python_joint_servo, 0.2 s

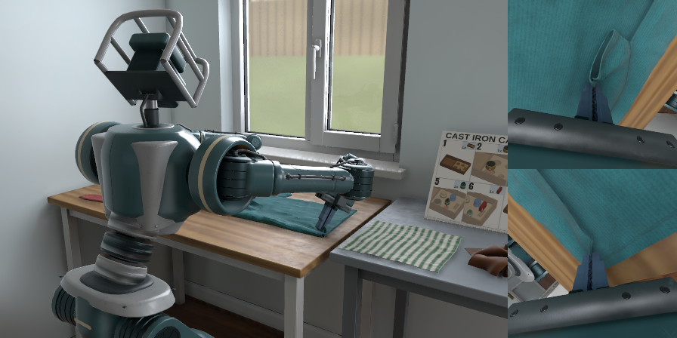R joints 81 40 -88 70 -68 103 -24, 464 -238 783, -49 23 -84, 68 -50 -53, 3. L joints 88 13 -98 47 111 -99 -44, 533 117 789, -40 -8 -92, -89 -20 40, 3. Torso joints 255. Base. Camera -718 -851 1291, 78 57 -24, 59 -81 -1
right.servo_j([1.417, 0.702, -1.543, 1.213, -1.190, 1.798, -0.427])
right.gripper.move(0.003)
left.servo_j([1.538, 0.232, -1.716, 0.818, 1.944, -1.735, -0.769])
left.gripper.move(0.003)
torso.move(0.255)
base.move(0.000, 0.000, 0.000)

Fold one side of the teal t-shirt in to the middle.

right.servo_j([1.419, 0.682, -1.543, 1.177, -1.193, 1.806, -0.442])
right.gripper.move(0.013)
left.servo_j([1.537, 0.218, -1.715, 0.790, 1.941, -1.741, -0.782])
left.gripper.move(0.008)
